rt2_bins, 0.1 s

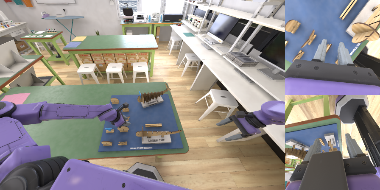R 404 -381 243, -10 41 -91, -97 -24 0, 70. L 387 176 166, 28 -31 -91, -75 -66 0, 33. Base. Camera 127 16 761, 65 13 -75, 20 -98 0

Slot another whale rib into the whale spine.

0 128 128 128 128 128 128 65 126 136 124 128 129 114 152 128 128 128
